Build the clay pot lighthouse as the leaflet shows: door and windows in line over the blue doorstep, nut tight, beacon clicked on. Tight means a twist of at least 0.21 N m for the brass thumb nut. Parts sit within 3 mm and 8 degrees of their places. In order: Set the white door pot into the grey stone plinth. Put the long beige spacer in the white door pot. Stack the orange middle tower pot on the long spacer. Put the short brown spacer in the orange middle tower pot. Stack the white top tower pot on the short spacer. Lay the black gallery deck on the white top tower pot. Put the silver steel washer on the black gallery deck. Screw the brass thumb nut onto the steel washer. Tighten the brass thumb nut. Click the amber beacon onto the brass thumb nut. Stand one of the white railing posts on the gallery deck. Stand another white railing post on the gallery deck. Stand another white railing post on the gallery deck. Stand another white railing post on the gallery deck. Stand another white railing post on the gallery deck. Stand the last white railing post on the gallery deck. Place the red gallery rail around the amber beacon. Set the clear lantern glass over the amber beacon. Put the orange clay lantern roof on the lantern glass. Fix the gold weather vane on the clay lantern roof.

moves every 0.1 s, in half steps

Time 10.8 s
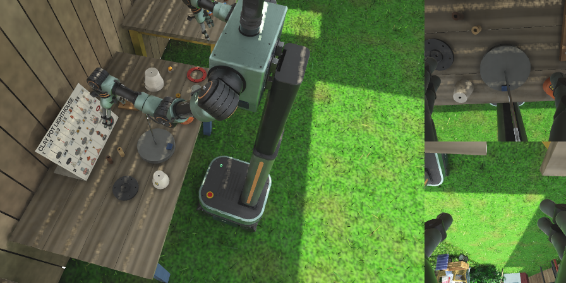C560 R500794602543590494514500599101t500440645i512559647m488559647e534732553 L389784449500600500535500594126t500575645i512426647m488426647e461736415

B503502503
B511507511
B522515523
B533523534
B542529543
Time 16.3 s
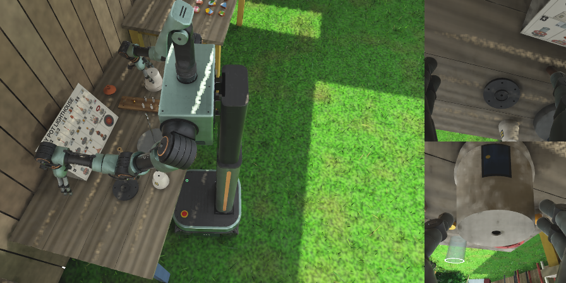C560 R411840563543590507483500599096t500443645i512557647m488557647e453763523 L343811380500600500503500600126t500575645i512426647m488426647e421763371

Rt500503500i500495500m500495500
Ri500495500m500495500
Ri500495500m500495500
Rt500501500i500495500m500495500
Rt500503500i500499500m500495500
Rt500504500m500495500
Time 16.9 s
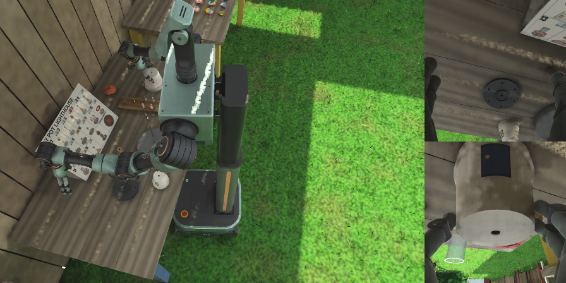C560 R411840563543590507483500599085t500447646i512551646m488549646e453763523 L343811380500600500503500600126t500575645i512426647m488426647e421763371

Rt500504500m500499500
Rt500501500i500497500m500498500
Rt500514500i500487500m500488500
Rt500526498i500478499m500478499
Rt500532495i500473498m500473497
hold
R501486497t500533494i500472497m500473496
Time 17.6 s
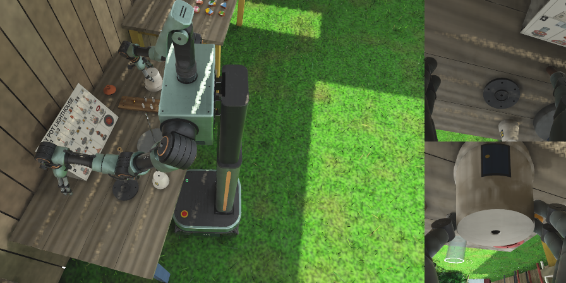C560 R411840563543590507483500599079t500451646i512549647m488546647e453763523 L343811380500600500503500600126t500575645i512426647m488426647e421763371

R501472497
R502464499
R501464497
R503476497
hold
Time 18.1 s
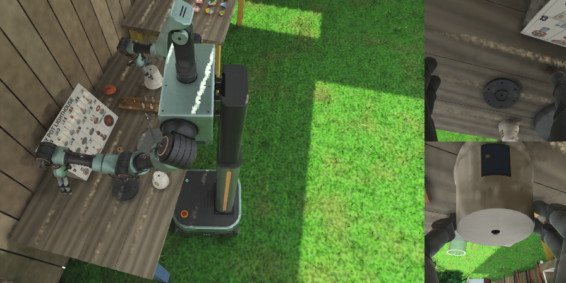C560 R411834562543590507483500599079t500451645i512549647m488546647e456762526 L343811380500600500503500600126t500575645i512426647m488426647e421763371

hold
hold
hold
R496488495500492500500
R492480490500486500500
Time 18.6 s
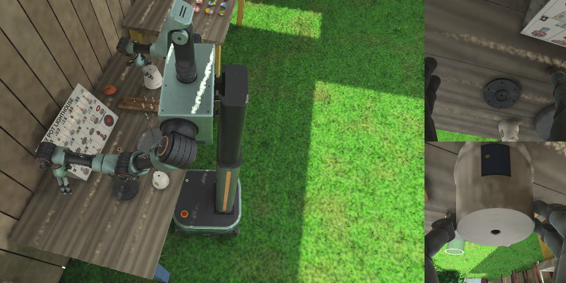C560 R410833562543590509480500598079t500451645i512549647m488546647e456762525 L343811380500600500503500600126t500575645i512426647m488426647e421763371

R487472488500478500500
R484468485501470502500
R481464483499466503500
R481462483498464501500
R481462483501464502500
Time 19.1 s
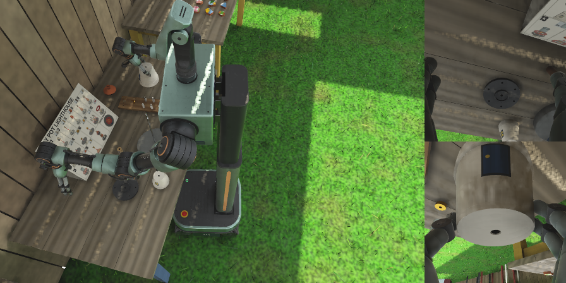C560 R405826559538591519455500589079t500451645i512549647m488546647e459764525 L343811380500600500503500600126t500575645i512426647m488426647e421763371

R481464483501464502500
R483466483498464501500
R483464483498464501500
R484466485498464501500
R485466486498464501500
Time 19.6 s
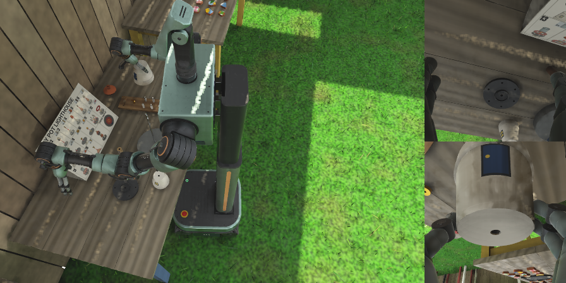C560 R399816556527591530425500566079t500451645i512548647m488546647e462765525 L343811380500600500503500600126t500575645i512426647m488426647e421763371

R484466485500464500500
R486466484501464502500
R486466484499464503500
R486464484498464501500
R484464485498464501500
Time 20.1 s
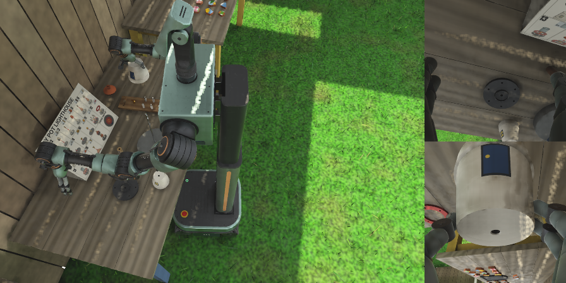C560 R394808552515592537407500537079t500451645i512549647m488546647e464764526 L343811380500600500503500600126t500575645i512426647m488426647e421763371

R484466485500464500500
R486466484500464500500
R488466483498466501500
R486464484498464501500
R486464484500464500500
